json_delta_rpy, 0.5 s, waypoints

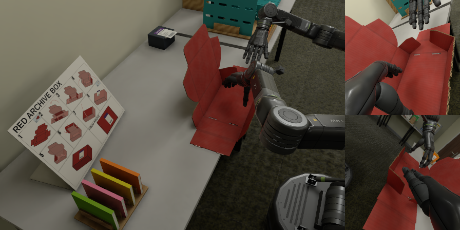R 530 -247 874, -1 15 -99, -4 99 15, 28, tips 56 104 74, 27 145 95, 5 150 106, -18 145 97, -39 120 88. L 531 43 883, 8 -4 -100, -72 69 -8, 96, tips 15 12 123, 21 -105 124, 4 -106 126, -12 -107 122, -28 -105 102. Base. Camera 327 964 1647, 35 -63 -69, -89 -46 -3

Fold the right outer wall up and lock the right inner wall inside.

{"right": {"position": {"x": 3.3, "y": 2.3, "z": -0.1}, "rotation": {"roll": 13.7, "pitch": 0.8, "yaw": 0.6}, "thumb": {"thumb_x": 0.1, "thumb_y": 0.3, "thumb_z": 0.1}, "index": {"index_x": -0.3, "index_y": -0.1, "index_z": 0.2}, "middle": {"middle_x": 0.0, "middle_y": 3.0, "middle_z": -4.9}, "ring": {"ring_x": -0.1, "ring_y": 0.1, "ring_z": 0.6}, "little": {"little_x": -1.1, "little_y": 2.5, "little_z": -3.6}}, "left": {"position": {"x": -25.2, "y": -9.9, "z": -5.6}, "rotation": {"roll": -1.7, "pitch": -1.2, "yaw": 21.8}, "grip": 0.99, "thumb": {"thumb_x": 0.1, "thumb_y": -0.1, "thumb_z": 0.4}, "index": {"index_x": 0.0, "index_y": -0.6, "index_z": -0.2}, "middle": {"middle_x": 0.0, "middle_y": -0.2, "middle_z": 0.0}, "ring": {"ring_x": 0.0, "ring_y": 0.1, "ring_z": 0.0}, "little": {"little_x": 0.0, "little_y": 0.3, "little_z": 0.4}}, "base": {"forward": 0.4, "left": 0.0, "turn_left": 0.0}}
